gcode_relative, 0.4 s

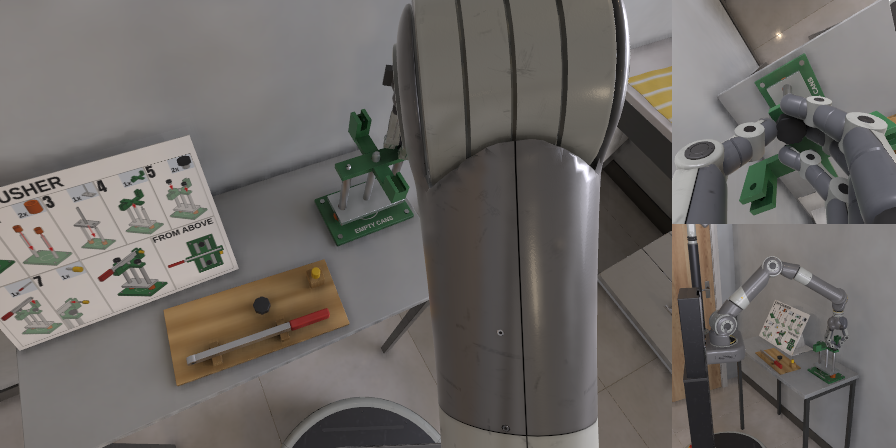R 686 -22 223, 0 0 -100, -99 16 0, 26, tips 0 -19 175, 30 5 173, 0 31 179, -30 5 173. Base. Camera 169 170 804, 49 -8 -87, -4 -100 7

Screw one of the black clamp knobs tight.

G91 G1 X0.0 Y0.0 Z0.0 A0.0 B0.0 C0.0 S27.8
M100 (thumb) 0.0 -25.4 11.5
M100 (index) 0.0 1.6 0.0
M100 (middle) 0.0 28.2 8.4
M100 (ring) 0.0 1.0 -0.1
M100 (base) -0.1 0.0 0.0
